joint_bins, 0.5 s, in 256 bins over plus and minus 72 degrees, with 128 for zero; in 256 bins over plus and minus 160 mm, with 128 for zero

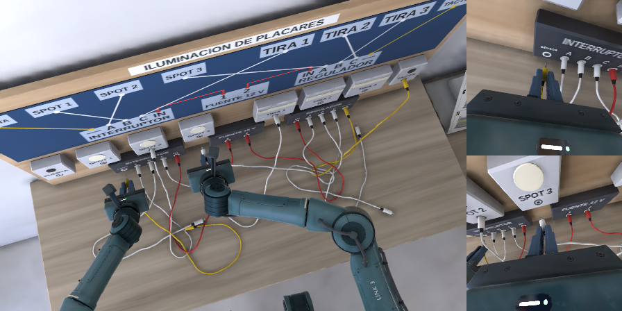R joints 105 0 -109 68 -113 64 79, 641 47 171, 69 -1 -72, -1 -100 1, 6. L joints 101 46 -123 88 -128 36 70, 654 287 65, 71 0 -70, 0 -100 0, 10. Torso joints 348. Base. Camera 334 63 1269, 26 -8 -96, -27 -96 0

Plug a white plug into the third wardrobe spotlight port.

125 124 129 114 131 125 119 0 128 128 128 128 128 128 128 13 128 128 128 128
